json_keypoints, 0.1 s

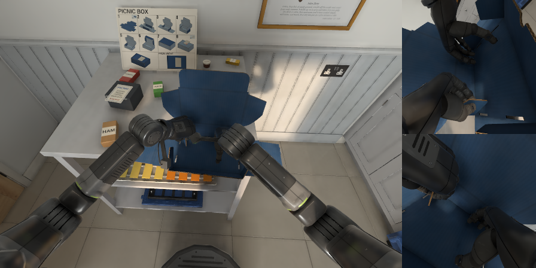R 459 -39 901, 0 9 -100, 100 0 0, 79, tips 15 2 124, 21 90 125, 5 102 127, -12 90 122, -28 92 108. L 504 84 910, 44 10 -89, -39 92 -9, 0, tips 15 -38 124, 22 -51 124, 4 -52 126, -12 -54 122, -28 -46 108. Base. Head 3 51. Camera 65 3 1474, 63 3 -78, 5 -100 0
{"right": {"points": [458.6, -49.2, 1020.1, 409.3, -39.0, 900.5, 508.2, -39.0, 900.6], "thumb": [14.8, 2.1, 124.2], "index": [21.1, 89.9, 125.4], "middle": [4.7, 102.1, 126.7], "ring": [-12.3, 90.2, 122.0], "little": [-27.8, 91.9, 108.3]}, "left": {"points": [451.4, 72.6, 1016.9, 500.3, 93.2, 908.8, 508.1, 74.9, 910.7], "thumb": [14.6, -38.5, 124.1], "index": [21.5, -51.1, 123.9], "middle": [3.5, -52.1, 125.6], "ring": [-12.2, -53.7, 121.9], "little": [-28.3, -46.1, 107.6]}, "base": [0.0, 0.0, 0.000], "head": [0.048, 0.890]}

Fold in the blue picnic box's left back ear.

{"right": {"points": [455.0, -55.1, 1063.8, 397.1, -43.8, 944.3, 513.1, -43.6, 944.4], "thumb": [14.8, -11.7, 123.3], "index": [21.1, 102.4, 125.5], "middle": [3.8, 107.9, 125.4], "ring": [-12.3, 104.7, 122.0], "little": [-27.8, 101.3, 103.8]}, "left": {"points": [454.6, 75.5, 1006.4, 498.8, 96.1, 896.3, 506.8, 77.8, 897.9], "thumb": [20.3, -58.6, 116.0], "index": [20.5, -43.4, 120.4], "middle": [4.6, -42.7, 120.6], "ring": [-11.5, -48.5, 119.7], "little": [-27.6, -50.3, 109.5]}, "base": [0.2, -0.1, 0.000]}
